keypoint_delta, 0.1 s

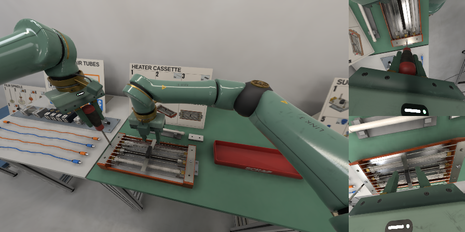R -89 372 272, 0 100 0, 98 0 -17, 45. L -261 267 271, 0 100 0, -58 0 -81, 29. Base. Head -8 43. Camera 472, 0 68 73, 100 0 0

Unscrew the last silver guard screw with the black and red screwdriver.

R500500500 L500499501510499531489499468 B500500500 E501500
